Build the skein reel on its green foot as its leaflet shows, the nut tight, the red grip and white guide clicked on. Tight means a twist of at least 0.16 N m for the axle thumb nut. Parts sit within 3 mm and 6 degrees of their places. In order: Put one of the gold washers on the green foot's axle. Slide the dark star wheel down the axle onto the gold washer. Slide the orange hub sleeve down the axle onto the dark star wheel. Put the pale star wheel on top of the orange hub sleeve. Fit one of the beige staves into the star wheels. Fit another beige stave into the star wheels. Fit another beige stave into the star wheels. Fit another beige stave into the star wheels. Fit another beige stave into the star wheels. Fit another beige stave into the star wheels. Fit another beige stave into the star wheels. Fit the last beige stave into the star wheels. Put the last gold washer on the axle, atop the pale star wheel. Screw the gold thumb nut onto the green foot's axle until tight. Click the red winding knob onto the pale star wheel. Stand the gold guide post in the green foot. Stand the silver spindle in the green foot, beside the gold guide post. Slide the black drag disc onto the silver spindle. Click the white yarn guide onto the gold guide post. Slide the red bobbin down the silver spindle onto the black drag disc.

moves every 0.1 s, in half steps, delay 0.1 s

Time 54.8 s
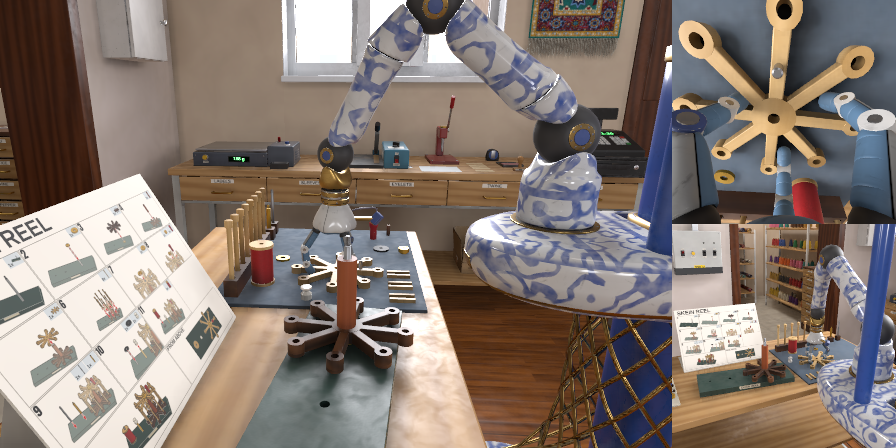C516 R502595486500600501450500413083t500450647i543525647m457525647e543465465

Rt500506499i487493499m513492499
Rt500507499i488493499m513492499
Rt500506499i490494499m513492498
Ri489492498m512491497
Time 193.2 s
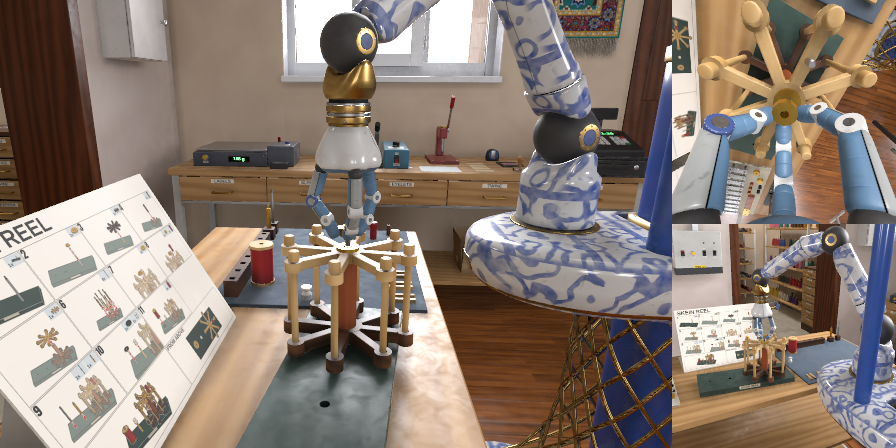C516 R506549408501600502595500470015t500481646i519511645m495502644e565449448

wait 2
R499502502
R498502503
hold
R497502501
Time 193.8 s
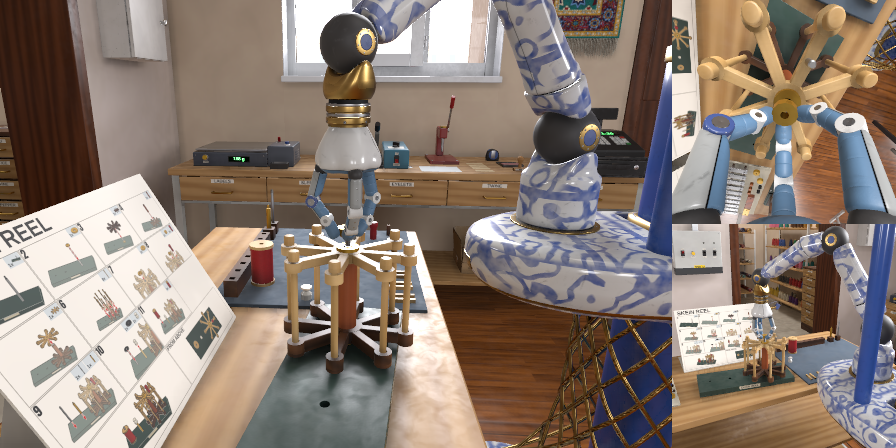C516 R506549408501600502595500470014t500481646i519511645m495502644e565449448

R497502498
R498502496
R502502497
R505502496
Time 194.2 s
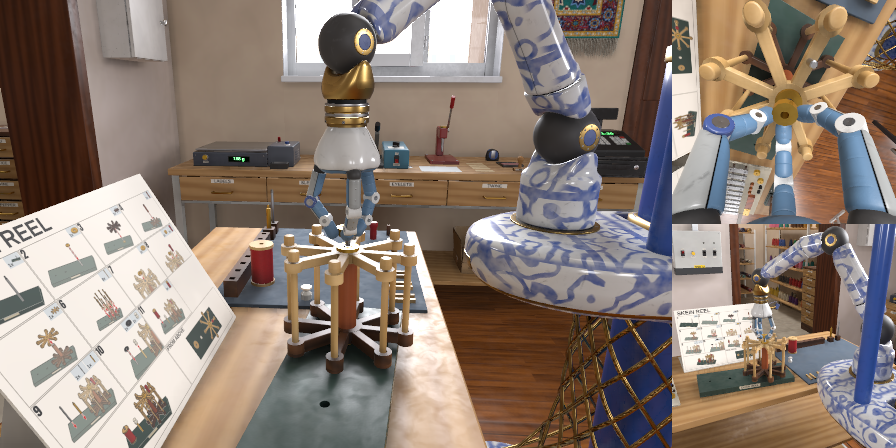C516 R506549408501600502595499470015t500481646i519511645m495502644e565450448

R506502499
R504502500
R502502504
R501502506
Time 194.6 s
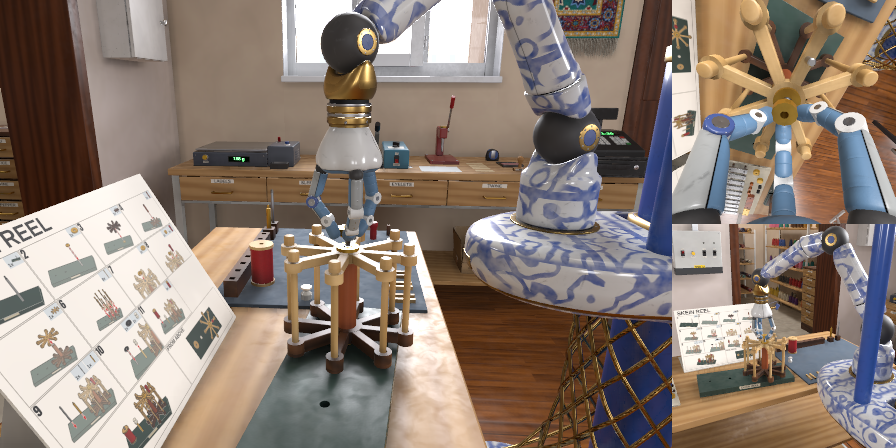C516 R507549408501600502595500470015t500481646i520510645m495502644e565449448

R500502504
R498502503
R497502501
R498502499
